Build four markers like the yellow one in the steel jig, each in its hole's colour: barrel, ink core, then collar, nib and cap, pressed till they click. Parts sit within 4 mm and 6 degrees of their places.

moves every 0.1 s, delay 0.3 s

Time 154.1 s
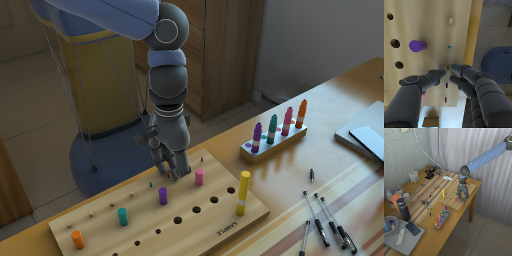C540 R489663406499600504443496582005t500486677i515514678m485513678e391529422

Rt500503499i500498499m500498499
Rm500498499
R500497501t500504498i500497499m500497499
R501493501
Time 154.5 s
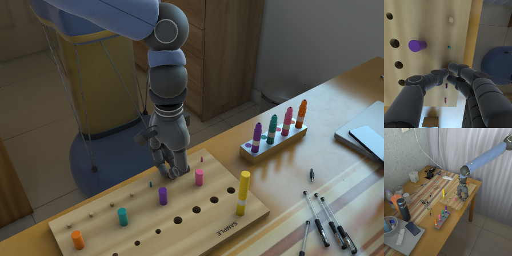C540 R488663406499600504443496582000t500491677i515509678m485507678e391529422

R501489502
R501485502t500503499
R503481503
R508477505
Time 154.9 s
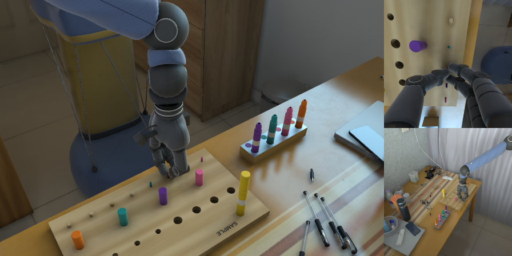C540 R489662406499600504443496582000t500492676i515509678m485506678e391529422

R520472511m500499499e516486507
R532468517e528485510
R541469522500500501500e536487512
R543473524e540491513
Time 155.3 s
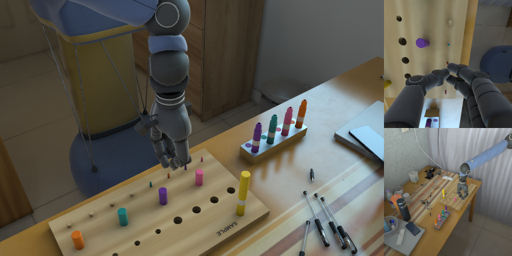C540 R490655407499600504443496582000t500492676i515507678m485506678e391525423

R545476524500500501500m500498500e544492515
R545479524501500501500
R546480525501500501500
R547481525500500502500
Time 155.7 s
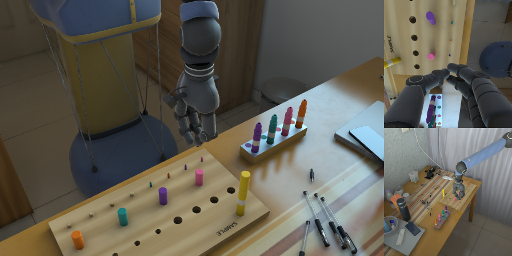C540 R506643415498600504443495582000t500493676i515507678m485506678e404518428

R548483526500500502500m500499499
R547484526e549498525
R547484526501500501500
R547484526
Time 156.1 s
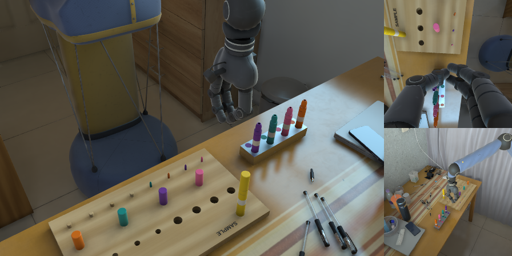C540 R526634425496600505443493582000t500493676i515507678m485506678e424516436

R548485526500500501500e550502534
R548487526500500501500e552495543
R548488526e552499544
R546490525500500500500e550507542
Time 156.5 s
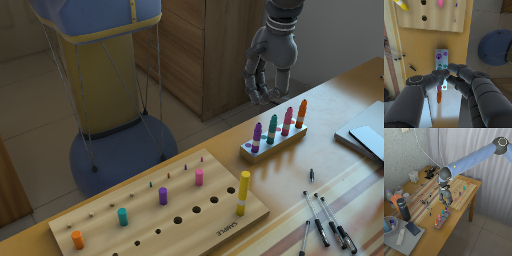C540 R546628436494600507443491582000t500493676i515507678m485506678e444515448

R541496523500500500500e545515537
R535501519
R524507513
R513510508
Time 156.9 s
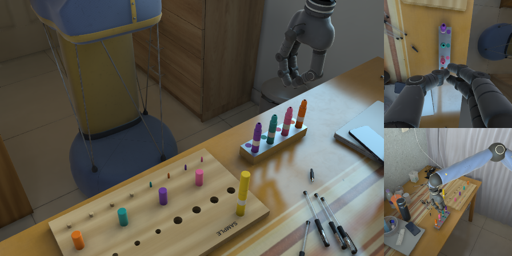C540 R567623447492599508444489582000t500493676i515507678m485506678e465514466

R504508503
R500504501
R498502500
hold
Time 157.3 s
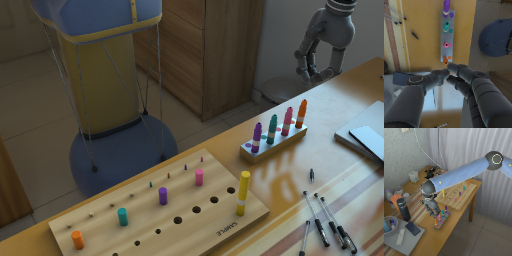C540 R578626453492599508443489582000t500493676i515507678m485506678e476519475

R499500501
hold
hold
hold
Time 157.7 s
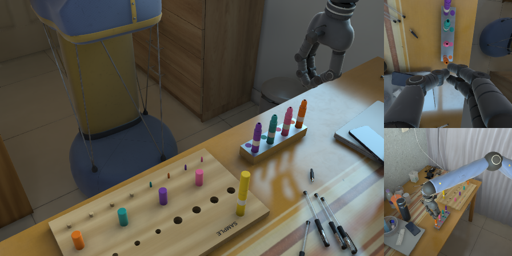C540 R578628453492599507443490582000t500493676i515507678m485506678e476520475

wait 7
R498499501
hold
R499499501
hold
hold
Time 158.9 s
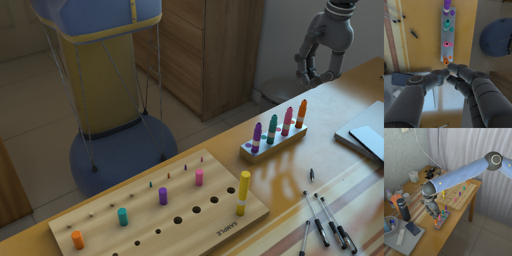C540 R578628453492599507443490582000t500493676i515507678m485506678e476520474

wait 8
R499496501
R497492500t500499500i500501500m500501500
R488489495t500494500i500505500m500505500
R477490490t500490500i500508500m500509500
R466494484i500508500m500509500
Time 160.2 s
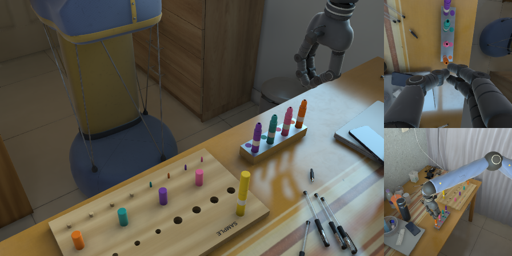C540 R578628453492599507443490582000t500493676i515507678m485506678e476520474

R459500479
R454505477500500499500
R453509477t500499500
R453510477500500499500
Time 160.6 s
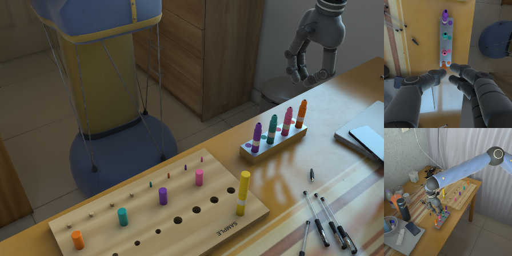C540 R569624449492599507443490582008t500484676i515514678m485514678e467515467

R455511478e460499472
R455512478499500499500
R455513479
R455514478499500499500
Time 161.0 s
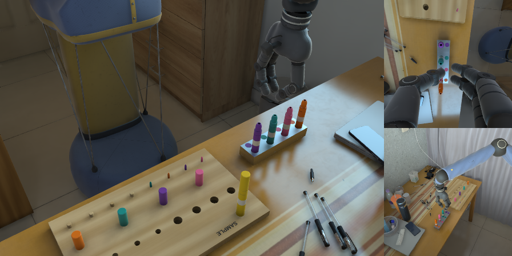C540 R549628438494600507443491582012t500482676i515517678m485517678e447513451

R455514478
R455514478500500499500
R456515478499500499500e460506482
R456516478499500499500e462506484
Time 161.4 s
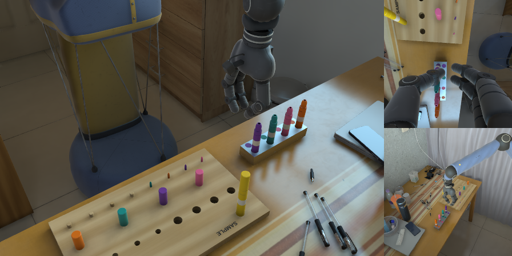C540 R530634428496600505443493582012t500482676i515517678m485517678e428512440

R457517479e462508485
R457518480500500499500e464511485
R460520480e463520483
R465520483e467528482
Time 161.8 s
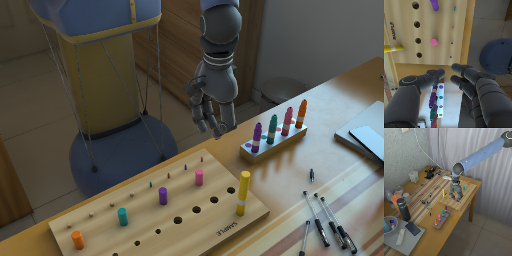C540 R511641418498600504443495582012t500482676i515517678m485517678e410514432

R472521487
R483518492
R493514497499500500500
R498509500
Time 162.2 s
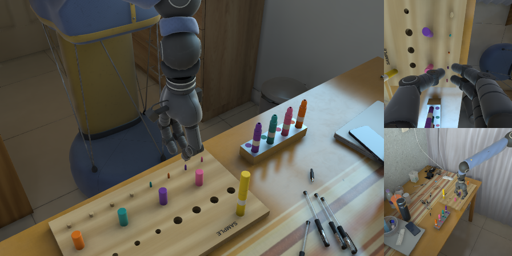C540 R493650409500600504443496582012t500482676i515517678m485517678e393521425

R499504501
R500501501
hold
hold
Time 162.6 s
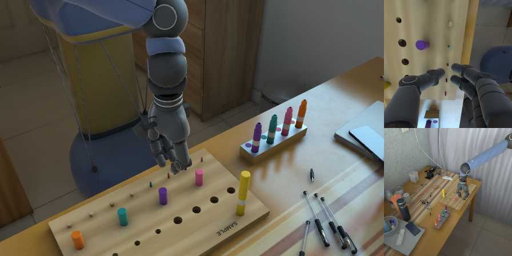C540 R488657406499600504443496582012t500482676i515517678m485517678e390526423

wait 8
R501498501
hold
hold
hold
R500502502
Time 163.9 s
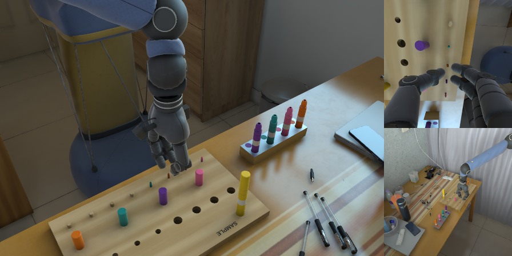C540 R489658406499600504443496582012t500482676i515517678m485517678e390526423

R501505502
R501507502
R501508501
R500507501
R500505502t500504500i500496500m500497500
